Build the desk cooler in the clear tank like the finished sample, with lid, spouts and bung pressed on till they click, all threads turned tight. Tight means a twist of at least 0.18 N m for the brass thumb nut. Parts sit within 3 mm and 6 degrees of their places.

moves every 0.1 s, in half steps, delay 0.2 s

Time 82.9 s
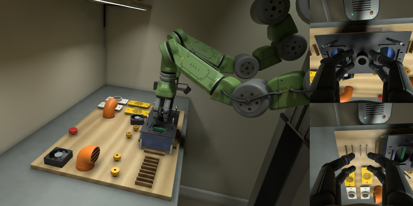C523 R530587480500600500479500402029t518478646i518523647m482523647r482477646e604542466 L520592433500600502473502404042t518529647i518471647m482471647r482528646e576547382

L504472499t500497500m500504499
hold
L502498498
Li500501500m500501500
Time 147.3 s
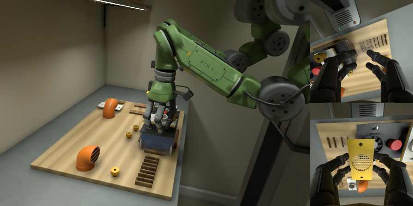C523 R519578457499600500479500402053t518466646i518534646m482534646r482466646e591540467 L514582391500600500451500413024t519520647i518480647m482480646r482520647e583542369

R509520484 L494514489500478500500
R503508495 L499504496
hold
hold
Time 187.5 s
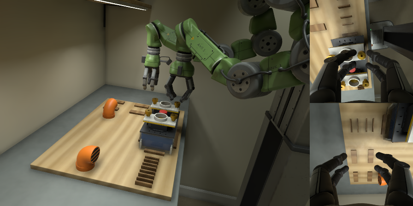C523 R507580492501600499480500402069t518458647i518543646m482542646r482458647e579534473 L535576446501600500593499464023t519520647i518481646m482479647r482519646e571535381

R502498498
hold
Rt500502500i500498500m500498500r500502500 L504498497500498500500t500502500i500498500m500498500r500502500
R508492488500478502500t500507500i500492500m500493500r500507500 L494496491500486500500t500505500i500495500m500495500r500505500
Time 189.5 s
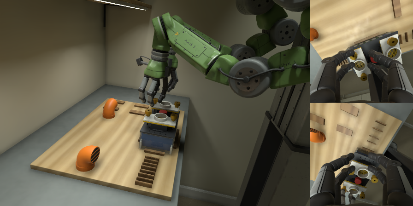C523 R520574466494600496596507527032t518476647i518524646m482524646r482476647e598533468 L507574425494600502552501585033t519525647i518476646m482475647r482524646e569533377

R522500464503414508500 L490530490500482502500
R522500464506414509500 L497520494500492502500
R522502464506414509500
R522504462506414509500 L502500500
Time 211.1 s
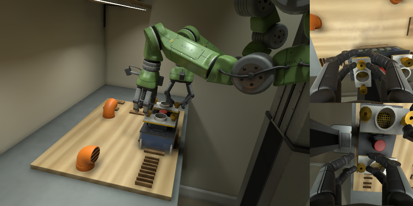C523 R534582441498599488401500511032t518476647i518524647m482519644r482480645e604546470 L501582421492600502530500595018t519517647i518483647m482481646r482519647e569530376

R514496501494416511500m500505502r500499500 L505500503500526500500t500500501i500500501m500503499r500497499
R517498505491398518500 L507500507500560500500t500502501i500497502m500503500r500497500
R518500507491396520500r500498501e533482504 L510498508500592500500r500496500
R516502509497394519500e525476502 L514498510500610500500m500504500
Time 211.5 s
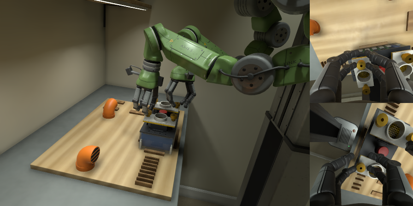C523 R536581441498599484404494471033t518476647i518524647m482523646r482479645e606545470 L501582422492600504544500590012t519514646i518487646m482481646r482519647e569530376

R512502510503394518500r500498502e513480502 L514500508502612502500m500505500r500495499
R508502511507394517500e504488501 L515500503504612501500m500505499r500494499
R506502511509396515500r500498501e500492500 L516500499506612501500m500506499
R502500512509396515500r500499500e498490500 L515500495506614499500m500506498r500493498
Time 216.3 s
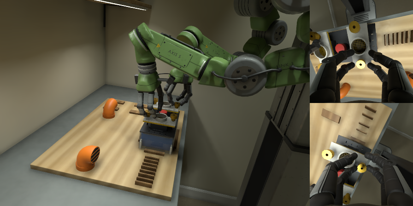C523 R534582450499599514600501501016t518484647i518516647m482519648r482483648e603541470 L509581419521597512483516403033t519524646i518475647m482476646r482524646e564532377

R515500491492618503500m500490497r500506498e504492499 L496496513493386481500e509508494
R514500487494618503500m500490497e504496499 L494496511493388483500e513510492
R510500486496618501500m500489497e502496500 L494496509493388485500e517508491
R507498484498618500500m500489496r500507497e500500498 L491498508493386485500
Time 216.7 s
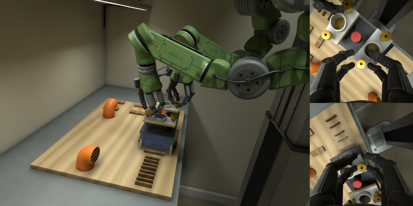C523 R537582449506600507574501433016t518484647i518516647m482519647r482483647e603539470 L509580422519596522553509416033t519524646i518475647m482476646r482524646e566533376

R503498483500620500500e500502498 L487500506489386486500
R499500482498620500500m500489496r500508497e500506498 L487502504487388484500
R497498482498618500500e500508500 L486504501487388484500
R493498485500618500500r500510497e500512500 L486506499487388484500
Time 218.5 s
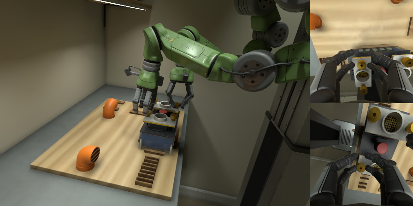C523 R535582441500599489400499496017t518483647i518516647m482517647r482481647e604545470 L501582421492600502530500595032t519524646i518476647m482476646r482524646e569528376

Rm500501499r500503497 Lt500496500m500504500r500496500
Rm500502500r500503498 Lm500504500r500501500
Rm500504501r500502499 Lt500498499i500504498m500504499r500495499
Rm500505502r500501500 Lt500495498i500509496m500509497r500489497
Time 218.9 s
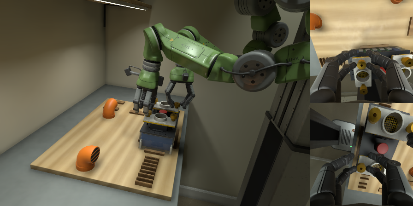C523 R535582441500599489400499496032t518476647i518524647m482519644r482481645e604545470 L501582421492600502530500595020t519518646i518483647m482481646r482520647e569528376

Lt500492496i500514494m500514494r500483494
Rr500500501 Lt500493497i500512495m500514494e502508500
R502496500m500502501r500499500 Li500507497
R502484500r500499500 L502498500502500502500i500502499m500513495e500512500
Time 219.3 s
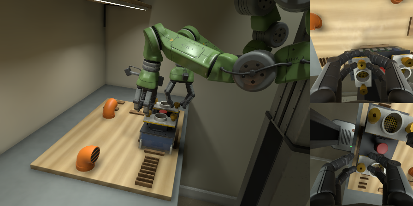C523 R534582441500599489400499496032t518476647i518524647m482523646r482480645e604545470 L501582421492600502530500595005t519512644i518491643m482483646r482519646e569528376

R500470500500492500500r500498501 L502498502502502502500t500505502i500493503m500504499r500494498e500514500
R494470503503468504500r500497501 Lt500507503i500491504m500501500r500497499e498514500
R491476508503442508500 Lt500504501i500494502m500504498r500494498
R490486512501428508500 Lt500496499i500504498m500511496r500488496
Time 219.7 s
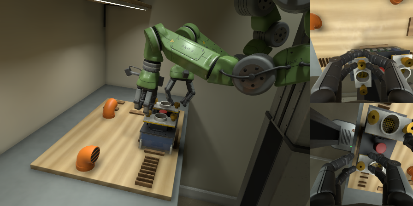C523 R534578441500599489400499494032t518476647i518524647m482524647r482478646e604543470 L501582421491600503530499595000t519510643i518495642m482483646r482519646e569530376

R488490512502424510500 L502500500500504500500t500493497i500510496m500515494r500484494e496514503
R486492513504424509500 L502500502500512500500e496520503
R486494511504424509500 L503500504500526500500i500504498m500514495
R486494511503424508500e491490497 L505498507500560500500i500502499
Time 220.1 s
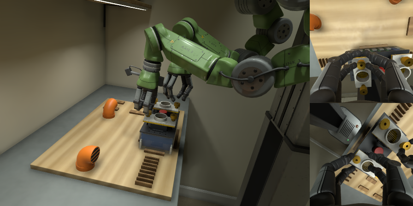C523 R532575444499600490414494449032t518476647i518524647m482524647r482476646e603537469 L501582421491600504531499595001t519510644i518494642m482483646r482518646e569532376

R488496510503424508500e491498497 L510498508500590500500t500505502i500493503m500505499r500495498
R488496512503424508500e491500497 L512498508500606502500t500507503i500491504m500502500r500498500e498510500
R488496512504422509500 L514498508500610502500t500504501i500494502m500505498r500495498e498512500
R488498510503422508500 L515500503502610502500t500496499i500504498m500511496r500488496
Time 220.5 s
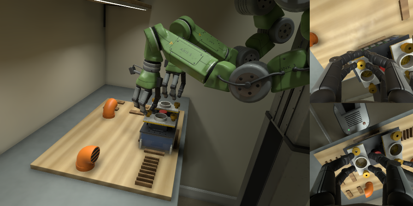C523 R528574446498600492461492408032t518476647i518524647m482525647r482476646e600535468 L502582423494600507573500568003t519512644i518493643m482482646r482519646e569536377

R488498510505424507500 L516498501504610501500t500493497i500510495m500514494r500484494
R488498510505424507500 L516498497506610501500i500508497m500514495
R486498511505424507500 L515498493506610501500
R486498511505424507500 L513498492506610499500
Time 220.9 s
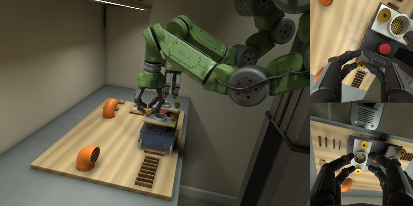C523 R526574449497600493509493401032t518476647i518524647m482525647r482476646e599533468 L505582424499599512600500505000t519510644i518494642m482483645r482519646e568538377

R488498510505424507500 L512498490504610497500t500505502i500493503m500504499r500494498
R488500512505422505500 L510498488500610498500t500507502i500491503m500501499r500497499e483484509
R488500510507422505500 L506498487500610500500t500504501i500494502m500504498r500495498
R486500511507424505500e477546496 L503500485500610500500t500496499i500504498m500511496r500488496e489468508
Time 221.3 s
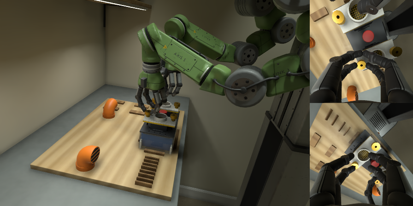C523 R522573451496600495561499420032t518476647i518524647m482524647r482476646e598530468 L508582423510599512573501432000t519511643i518495642m482483646r482519646e566539377

R488504510505424505500e477556496 L503502485498610502500t500493498i500509496m500515495r500484494e493476507
R486500511505424505500e483522497 L503500485498610502500t500494498m500514495e495486507
R488498512507422505500e489498498 L501498486498610500500r500487495e495496507
R488500512507422505500e490496500 L499498486498610500500i500502499e499498506
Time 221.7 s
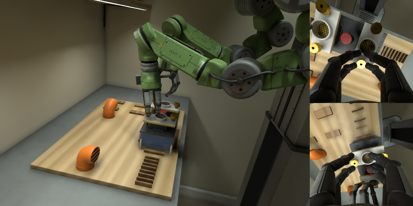C523 R519574454495600497594503465033t518476647i518524647m482525647r482476646e595535467 L509582420515599501503501400001t519510644i518494642m482482645r482517645e564534379

R488502510507424503500e489500498 L496500487500610500500t500505502i500493503m500505499r500496499e503500504
R489502508507424503500e490498500 L494500487500610502500t500507503i500491504m500502500r500499500e506502501
R490502510509424503500 L492500489500610502500t500504502i500494503m500505499r500496499e510508498
R488500510509424503500 L490500492500610502500t500497498i500504498m500512496r500490496e511510494
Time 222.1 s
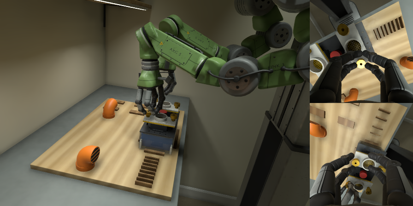C523 R516574457494600498598506521033t518476647i518524647m482525647r482476646e593534467 L508582418511599490430501429000t519510643i518495642m482482646r482517645e563533380

R486502511507424503500 L488500492502608502500t500493497i500510496m500515495r500486495e513520492
R486504511507422503500 L487500494506610501500m500515494
R488506510509424503500 L485500497506610501500i500504498r500487495
R487508508509428503500 L486500501506610501500
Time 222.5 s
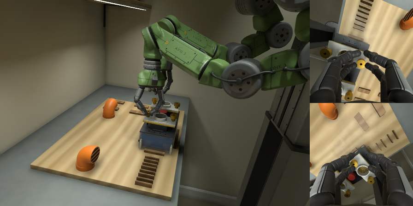C523 R513575459493600500572505569033t518476647i518524647m482525647r482476646e591532467 L505582416501599487400501500001t519511643i518494642m482482646r482517645e565535380

R489510506506436501500 L486500502504602499500t500505502i500493503m500505499r500496499
R494506503504460501500 L490500500502564500500t500507503i500491504m500502500r500499500
R496502501 L493500497502524500500t500504502i500494503m500505499r500496499
R500500498 L497500496t500497499i500504498m500513496r500490496
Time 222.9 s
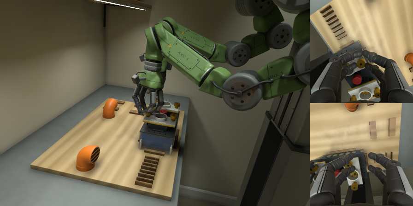C523 R510577462492600501527501596033t518476647i518524647m482525647r482476646e590530467 L503582418494600494429500571000t519510644i518495642m482482646r482517646e566543379

R502500498500500500500 Lt500493497i500510495m500516494r500486494
Re487538498 Lr500486495
Re487538498 Li500504498
hold
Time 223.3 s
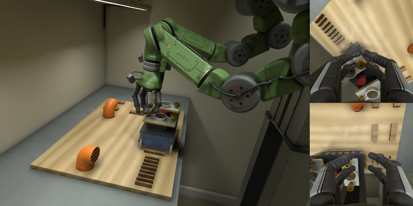C523 R510577462492600502521500598033t518476647i518524647m482525647r482476646e590530467 L502582417494600495438500578000t519510643i518495642m482482646r482517645e566543379

hold
R501492494500496500500 Lr500487495
R500486490500492500500 Lt500503501i500496502m500510497r500491497
R499486482500488500500e489506498 Lt500510502i500487504m500501499r500501500e500498500
R498492476500482500500e487512496 L502494498t500514503i500481505m500495501r500506501
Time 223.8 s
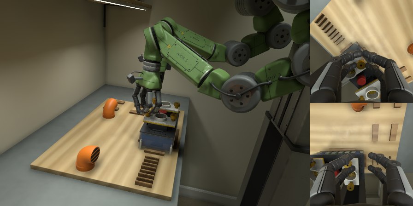C523 R510576461492600501519500598033t518476647i518524647m482525647r482476646e590530467 L502582417493600495438500578000t519509643i518496641m482482646r482517645e566543379

R495496472500478500500e487514496 L502480498500496502500i500484503m500494500r500507501
R495498474500478500500e487518496 L506464497502488502500m500494501r500506501e504470497
R497502474500480500500 L519466494504460499500m500497500r500503500
R499508474500480500500 L533476490506430497500t500501500r500501500
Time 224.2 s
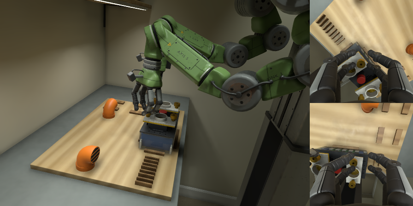C523 R508575456492600500504500600033t518476647i518524647m482525647r482476646e587533466 L502578417493600495435499576031t519523646i518477646m482476646r482524647e566541378

R500514476500480500500 L540488487506414497500
R500518476500482500500 L542492486506410497500e527480481
R499522482500486500500 L540498487504408497500e525492483
R500524490 L538500487504408497500e523498484
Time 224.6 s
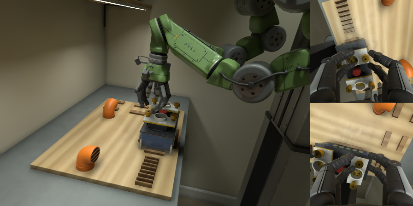C523 R508577451492600499491500600033t518476647i518524647m482525647r482476646e586534466 L508575415496600496407498537033t519524646i518476646m482475646r482525646e570535376

R501514496498498502500 L540502487501408496500e523498484
R502504500 L542502486501410496500e523500484
L540504487499408496500e523498484
L540506485499408496500e523500484
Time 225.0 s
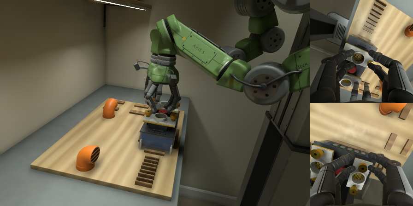C523 R507581449491600499486500599033t518476647i518524647m482525647r482476646e586536465 L517575412500600497404500471033t519524646i518476646m482475646r482525646e576534372

L540506487499408494500e523500484
L540506487497408494500e525498481
L540506487495410495500e525498481
L538508487495416495500e523500484
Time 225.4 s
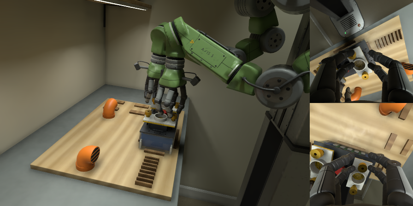C523 R507581449491600499487500599033t518476647i518524647m482525647r482476646e586536465 L525576410505600498443501418033t519524646i518476646m482475646r482525647e581534368

L525504491497446496500e514500489
L509500496500478498500
hold
hold
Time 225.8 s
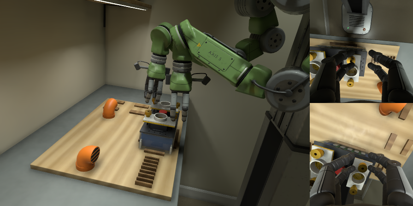C523 R507581449491600499487500599033t518476647i518524647m482525647r482476646e586536465 L531577407508600499488500401033t519524646i518476646m482475646r482525646e586534364

hold
hold
hold
R502500502
hold
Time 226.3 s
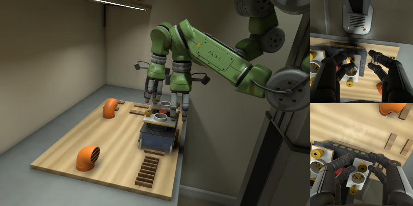C523 R507581449491600499487500599033t518476647i518524647m482525647r482476646e586536465 L531577407508600499488500401033t519524646i518476646m482475646r482525647e586534364

hold
hold
R498498502t500506500i500495500m500495500r500504501
R499498504500502500500
R498500502500504500500t500506500i500495500m500495500r500505500
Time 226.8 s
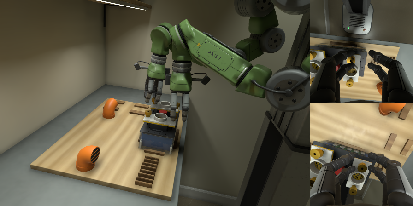C523 R507581450491600499487500599032t518476647i518524647m482524647r482476646e586536465 L531577407508600499488500401033t519524646i518476646m482475646r482525646e586534364

Ri500495500m500495500r500506500
Rt500504498i500494498m500494498r500506498
R502498502500504500500t500508497i500489496m500489496r500512496
R502498502500512500500t500500501i500499500m500497499r500503499
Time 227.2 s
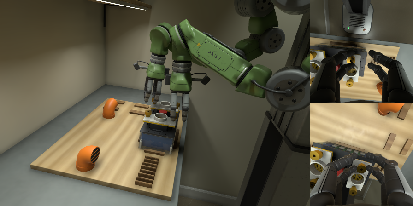C523 R507581450491600499488500599019t518483647i518518647m482519647r482481647e586536465 L531577407508600499488500401033t519524646i518476646m482475646r482525646e586534364

R503498504500526500500t500497502m500498501
R504498509500558500500m500497500r500503500
R504500513502590500500t500499500
R506500513502606500500m500495499r500505499
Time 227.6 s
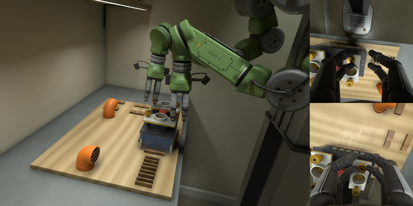C523 R507581451491600500503500600014t518485647i518515646m482519647r482482647e586537465 L531577407508600499488500401033t519524646i518476646m482475646r482525647e586534364

R508500513500610500500
R512500510500610500500m500494499r500505499
R514498508502610500500m500494498r500505498
R515498505504610501500m500493498r500506498
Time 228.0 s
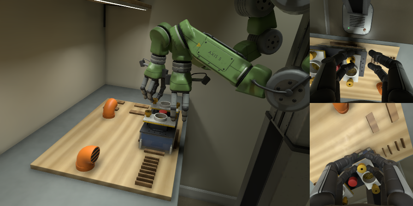C523 R508581454494600506571500570015t518484647i518515646m482519648r482482647e585539465 L531577407508600499488500401033t519524646i518476646m482475646r482525646e586534364

R516500501506610501500m500492497e493496497
R516498497508610501500
R515498495508610499500m500491497r500506498
R513498492506608499500m500491497
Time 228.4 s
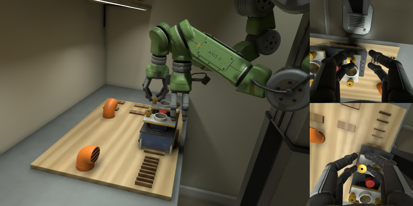C523 R512581455501599512600500498015t518484647i518515646m482519648r482483647e584540465 L531577407508600499488500401033t519524646i518476646m482475646r482525646e586534364

R510498490504608497500m500490497
R508498488502610498500r500507498
R508498486500610500500m500489496
R506500487500610500500
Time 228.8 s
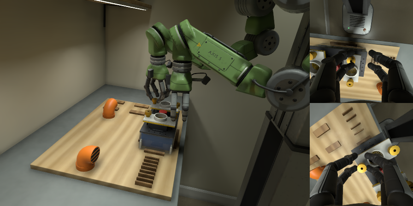C523 R515581454511599511569500427015t518484647i518515646m482519647r482483647e581538464 L531577407508600499488500401033t519524646i518476646m482475646r482525647e586534364

R502500487500610500500m500489496 L500498502500496500500
R499498486500610500500m500489496r500508497e501490504 L499494508500470502500e496506503
R498498486500608500500m500488496e507486505 L499490514500442502500e496510501
R494498489498610500500r500509497e511494506 L498492521502420502500e496506501
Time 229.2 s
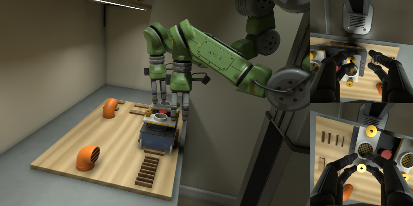C523 R516581450516599500496501400015t518484647i518515646m482518647r482482647e580536464 L531577408508600499491500400033t519524646i518476646m482475646r482525647e586534364

R492500489498610500500e513506506 L496498523502412502500e498504500
R490498492500610500500r500510497e507504503 L496504525502408500500e498506500
R489498494502610502500r500511496e507500503 L498506525504408499500e500504498
R487500496502610502500m500489496e513498502 L498508525506408497500e502508498
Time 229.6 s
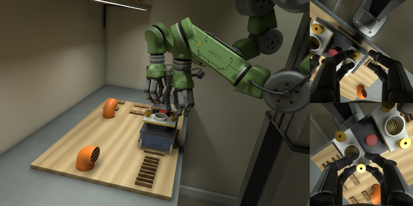C523 R514581447510599488420501440015t518484647i518515646m482517647r482481647e582535465 L530576413505600505555501416033t519524646i518476646m482475646r482525646e585535365

R487500496505612503500r500512496e513498502 L498512523506408497500e502510498
R488500500507610503500m500489496e512498500 L496518523505414495500e502508498
R488500502506602501500r500513496e510498500 L498522521505424495500e504510497
R492498501504566501500r500514495 L498516513504452497500e504510497
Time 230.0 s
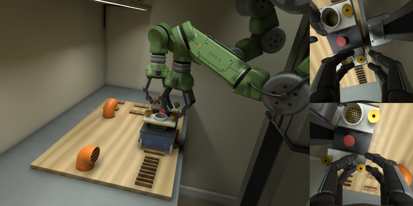C523 R511582446500599487400501506015t518484647i518515646m482516647r482481647e585535466 L529579417503599510592501460033t519524646i518476646m482475646r482525646e585537364

R498498500502526500500m500489495
Rr500515495
Rr500515495
R500498500500500502500t500497500i500503500m500491496r500513495 Lt500498500i500502500m500502500r500497500
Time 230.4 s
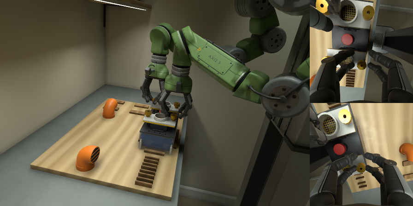C523 R509582447496599490410501544015t518484647i518515646m482517647r482481647e586535466 L529581420501599513599500488033t519524646i518476646m482475646r482525647e585538364

Rt500491500i500509501m500498497r500506496 L502498500502504500500t500496500i500504500m500505500r500495500
Ri500508500m500499497r500505496 L504498499502506500500t500496500
Ri500506500m500500497r500504496 Lt500496500i500504500m500505500r500495500
Rm500501499r500504497 Lt500496500i500504500m500505500r500495500
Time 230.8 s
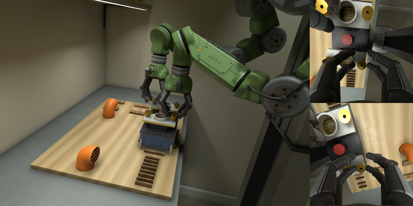C523 R509582447495599490410500544026t518478647i518521647m482517645r482481646e587536466 L529581420502599514599500486028t519521646i518478646m482478646r482522647e585538364

Rm500502500r500503498 L500500500500502500500t500496500i500504500
R502498500498492500500m500504501r500502499e498506500 L502500500500504500500t500499500i500502500m500503499r500497499
R508496499489456504500m500505502e503506504 L502500500500510500500t500497499i500506498m500508497r500491497
R514492499477416506500m500505502r500501500e503508508 L504500499498520500500t500493496i500511495m500514494r500485494e498500502
